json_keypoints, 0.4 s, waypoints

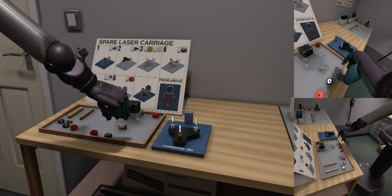R 541 -87 88, 30 11 -95, 41 -91 2, 20, tips 15 22 124, 15 72 125, 7 44 74, -10 40 66, -21 39 60. Camera -26 -503 388, 83 46 -33, 48 -88 -2
{"arm": {"points": [505.1, -99.6, 201.7, 532.7, -68.2, 87.4, 549.2, -104.9, 88.4], "thumb": [15.1, 22.4, 124.2], "index": [15.3, 71.7, 125.1], "middle": [6.7, 43.6, 73.7], "ring": [-10.0, 40.5, 65.8], "little": [-21.1, 38.9, 59.6]}}

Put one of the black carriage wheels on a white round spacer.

{"arm": {"points": [487.7, -60.6, 166.0, 521.0, -26.7, 54.0, 534.7, -65.1, 53.8], "thumb": [15.3, 21.9, 124.2], "index": [15.3, 71.8, 125.1], "middle": [6.6, 43.6, 73.8], "ring": [-10.1, 40.5, 65.3], "little": [-20.8, 38.9, 59.6]}}
